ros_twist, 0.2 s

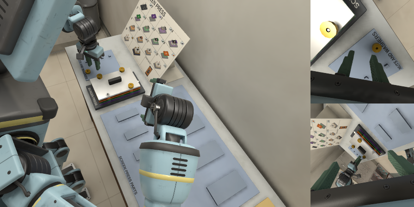R 459 -225 1100, 20 66 -73, -60 -50 -62, 110. L 429 174 910, 1 0 -100, -46 89 -1, 36. Base. Camera 219 -501 1631, 39 39 -83, 81 -58 10

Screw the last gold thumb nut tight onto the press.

right_twist: {linear: {x: 0.000, y: 0.000, z: 0.000}, angular: {x: 0.00, y: 0.00, z: 0.00}}
right_gripper: {position: 0.110}
left_twist: {linear: {x: -0.053, y: 0.050, z: -0.015}, angular: {x: 0.00, y: 0.01, z: 0.70}}
left_gripper: {position: 0.036}
cmd_vel: {linear: {x: 0.000, y: 0.000}, angular: {z: 0.00}}
